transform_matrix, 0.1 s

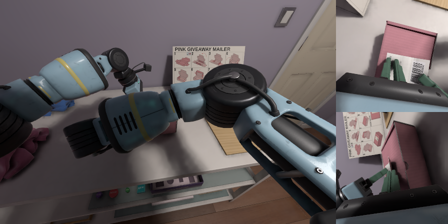R 575 34 97, 75 -51 -43, -50 0 -87, 0. L 662 13 91, 3 -42 -91, -100 -1 -3, 9. Base. Head -9 40. Camera 236 -13 391, 75 -12 -64, -16 -99 0
right matrix: -0.438 -0.498 0.748 0.575 -0.862 -0.004 -0.507 0.034 0.256 -0.867 -0.428 0.097; gripper: 0.000
left matrix: -0.003 -0.999 0.034 0.662 -0.909 -0.011 -0.416 0.013 0.416 -0.032 -0.909 0.091; gripper: 0.009
base: 0.000 0.000 0.000
head: -0.161 0.700

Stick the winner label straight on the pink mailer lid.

right matrix: -0.438 -0.498 0.748 0.575 -0.862 -0.003 -0.506 0.033 0.254 -0.867 -0.428 0.098
left matrix: -0.004 -0.999 0.035 0.661 -0.909 -0.011 -0.416 0.013 0.416 -0.034 -0.909 0.086; gripper: 0.010
head: -0.159 0.699
